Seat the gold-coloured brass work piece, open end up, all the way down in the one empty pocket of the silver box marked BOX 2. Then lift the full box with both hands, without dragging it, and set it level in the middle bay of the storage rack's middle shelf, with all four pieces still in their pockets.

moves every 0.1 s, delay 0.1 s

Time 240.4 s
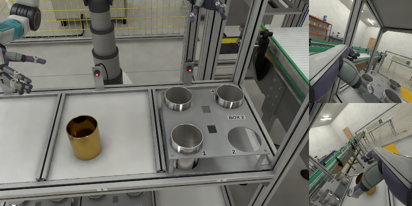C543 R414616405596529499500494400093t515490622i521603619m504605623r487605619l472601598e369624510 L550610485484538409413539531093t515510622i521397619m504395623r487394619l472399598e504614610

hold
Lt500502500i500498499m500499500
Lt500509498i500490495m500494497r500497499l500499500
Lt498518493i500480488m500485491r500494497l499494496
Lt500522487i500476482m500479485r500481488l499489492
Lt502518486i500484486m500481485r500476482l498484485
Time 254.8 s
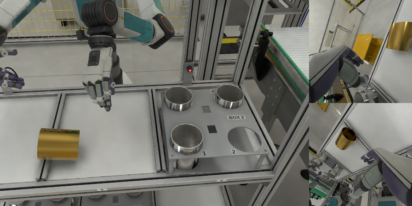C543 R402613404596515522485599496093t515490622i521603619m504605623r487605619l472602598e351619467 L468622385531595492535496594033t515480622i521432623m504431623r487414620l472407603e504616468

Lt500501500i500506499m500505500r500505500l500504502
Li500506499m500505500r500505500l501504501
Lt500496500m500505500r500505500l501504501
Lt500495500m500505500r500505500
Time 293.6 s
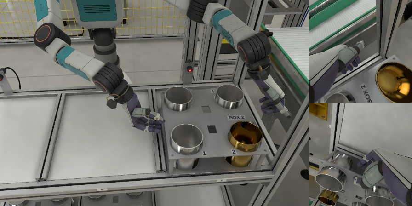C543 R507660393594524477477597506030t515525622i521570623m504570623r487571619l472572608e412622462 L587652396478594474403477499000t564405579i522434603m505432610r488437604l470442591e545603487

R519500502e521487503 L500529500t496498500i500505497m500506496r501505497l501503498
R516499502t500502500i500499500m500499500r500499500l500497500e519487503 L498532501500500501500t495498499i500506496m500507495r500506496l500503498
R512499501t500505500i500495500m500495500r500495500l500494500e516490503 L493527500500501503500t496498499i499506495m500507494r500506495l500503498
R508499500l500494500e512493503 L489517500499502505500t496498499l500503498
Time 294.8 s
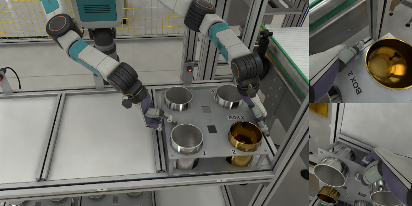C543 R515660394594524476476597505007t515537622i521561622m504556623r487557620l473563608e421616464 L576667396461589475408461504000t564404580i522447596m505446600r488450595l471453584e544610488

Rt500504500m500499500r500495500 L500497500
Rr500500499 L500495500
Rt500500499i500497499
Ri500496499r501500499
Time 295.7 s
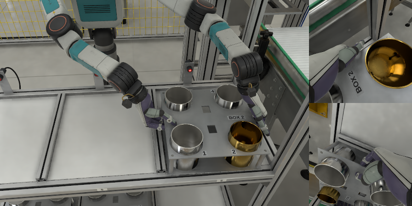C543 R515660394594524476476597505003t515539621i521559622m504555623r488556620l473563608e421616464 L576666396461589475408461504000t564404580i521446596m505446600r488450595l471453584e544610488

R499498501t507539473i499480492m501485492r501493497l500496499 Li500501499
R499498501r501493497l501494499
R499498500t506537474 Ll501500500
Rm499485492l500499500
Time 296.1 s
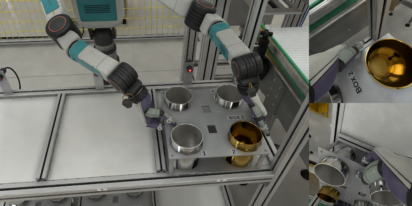C543 R516660394594524477477597505000t516542620i525555621m506555623r488556619l473560607e421616464 L576666396461589475408461504000t564404580i521446596m505446600r488450595l471453584e544610488

hold
R499497500 L499496501l500501499
R499495500 L499492501
R499492500t506536475l501497499 L500489500i501502498
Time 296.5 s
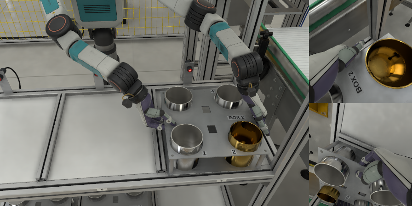C543 R516660394594524477477597505000t516542620i525555621m508555623r488556619l473561608e421616464 L576666396461589475408461504000t564404580i521446596m505446600r488450595l472452584e544610488

R499488500e499490497 L500485500
R498483500e499486496 L499480500
R498478501i494480492m497483491r501491496l501500500e498486497 L499475501499500499500i499503496
R499473502t506535474i494482492m497485492r500493497l499501500e499485497 L500472503i499504495l499503497
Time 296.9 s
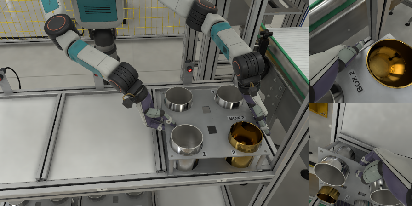C543 R516659393594524476476597505000t517544620i526557622m508556624r488557620l474562607e419613463 L576664395459588475409459504000t564404580i523444598m505446600r488450595l472451585e545609489

R498469504e499486495 L500473504l499504496
R498474504e499486497 L500475503i499505494
R497478503t507532476i500478491r502491497l500498500e500486497 L499478502i498505493l500504496
R497483504e501489498 L499481503l500503496
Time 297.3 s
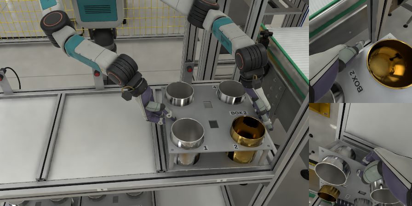C543 R516650393594523476477597504000t515547618i520559622m508559624r486560620l472567608e418609461 L576657395459587474409459504000t564404580i523445597m505446600r488450595l471452585e546606489

R497488503502500501500e503493500
Re504495500 Li499505493l499504495
hold
hold
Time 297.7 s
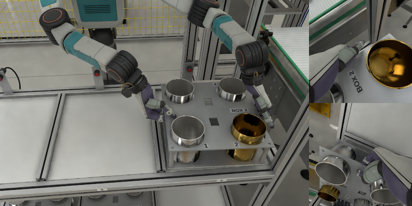C543 R516649393594524477477597505000t515547618i518560622m507559624r488560620l471567608e418608461 L576656395459587474409459504000t564404580i522445596m505446600r488450595l472452584e546606489

hold
Li501506493
R496491505
R495490506
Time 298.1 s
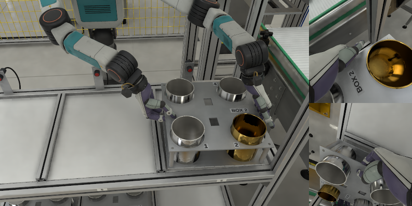C543 R516649393594524477477597505000t515547618i518560622m507559624r488560620l472567608e417608461 L576656395459587473409459504000t564404580i521445596m505446600r488450595l472453584e546606489

R495489505 Li501506493
R495490504
Li501505493
hold
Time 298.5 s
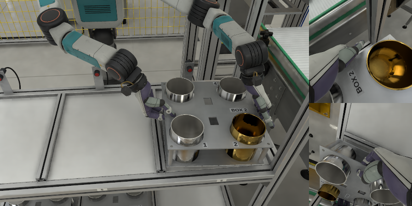C543 R515648394594524477477597505000t515547618i518560622m507559624r488560621l471567608e416608460 L576656395459587473409459504000t564404580i521447596m505446600r488450595l472453584e546606489

hold
R493491504 L496488506i500505493
R489491505 L492487507
R483489507e481496493 L487486508
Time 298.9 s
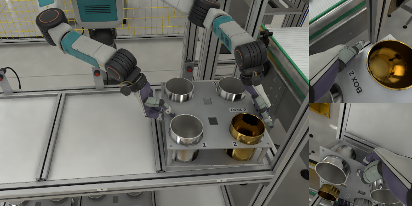C543 R514648394594524477476597505000t515547618i518560622m507559624r488560621l471567608e414608460 L574656395460588473409459504000t564404580i522447596m505446600r488450595l472453583e547606490

R478488507502500500500e474496493 L482485509501499498500i499505492
R472488507e468496493 L475486510
R466489507502499501500e464497494 L469486510
R460490506e459498496 L463487508i499504493
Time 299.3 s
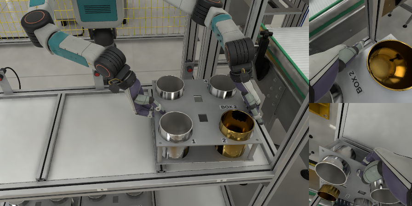C543 R504647396594524477476597505000t515547618i518560622m507559624r488560621l471568608e400608456 L564654398460588473409460503000t564404580i522447595m505446600r488450595l472453583e551608495

R455491504e456499498 L458489507
R451492504e454499500 L454489507501500499500
R449492504501499500500e454499502 L452489507501499499500l499502497
R448491504e455499505 L451489507
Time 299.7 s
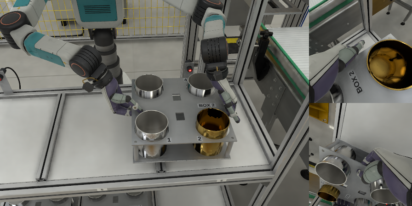C543 R484647397595524478477597505000t515547618i518560622m507559624r488560621l472568608e380609456 L545654399460588473409459502000t564404580i522447595m505446600r488450595l472453583e551610495

R448492504502499501500e458497507 L451490507
R448492504502499501500e459498509 L451490506e490498488
R449492504e461499511 L452490506501499498500e488498486
R449491503e463498513 L452489506i500505493e485499485
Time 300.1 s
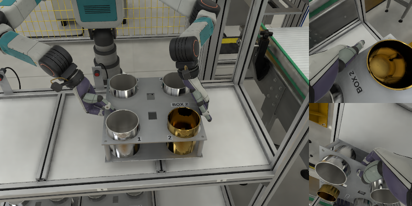C543 R463647397595524479477597505000t515547618i518560622m507559624r488560621l472568608e361610460 L523655400461588473409460501000t564404580i522446595m505446600r488450595l472453583e547611491

R448491504501499501500e465498514 L452489507l499503497e483500484
R449492505e466498515 L452490507501500499500e481499483
R450493504e468497516 L454491507
R454492504e473497515 L457490506
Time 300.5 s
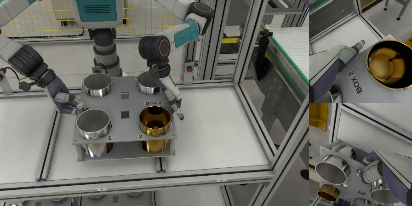C543 R441647398595524480476597504000t515547618i518560622m507559624r488560621l472567608e346610467 L502655401461588472409459501000t564404580i521446595m505446600r488450595l472453583e540613485

R458493504e476497515 L462490506m499500500
R466497504e482498512 L469495505
R474503503e488501509 L477502505
R485510503e495504505 L488508504
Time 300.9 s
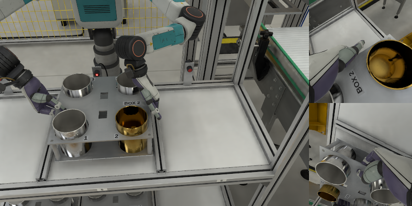C543 R427649398595524480476597504000t515547618i518560622m507559624r488560621l472567608e337611472 L487657402461588472409460501000t564404580i521446595m504446600r488450595l472453584e533615480

R494512503e500505501 L497510504
R499510503e502504499 L502508504
R500506502e502503499 L503505503
R499503502e502501499 L502501503l499502497
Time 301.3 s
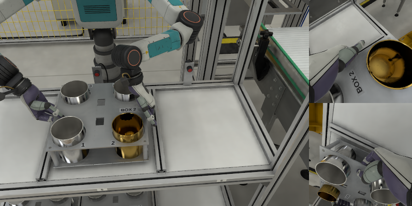C543 R426657398595524481476597504000t515547618i518560622m507559624r488560621l472567608e338614473 L486664402461588472409459501000t564404580i521446595m504446600r488450595l472453584e532618480

R498500503e502500499 L501499504i501505494
R498498503e501499499 L501498504
R498499503502500501500e501499499 L502500504
Re501499499 L501500503i500505494
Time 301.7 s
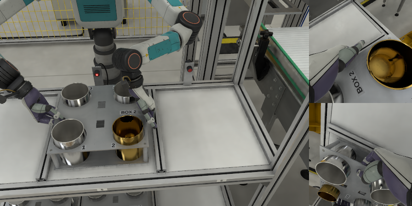C543 R426659398595523481477597504000t516547618i518560622m507559624r488560620l472567608e338615473 L486666402461588472408460501000t564404580i522448594m504446600r488450595l472454582e531619480

L501499503
Li500503496l499500500
Li500502497
R499502503500500501500t505525484i502483494m498485493r500493498l501498500 Li500501498l498500501
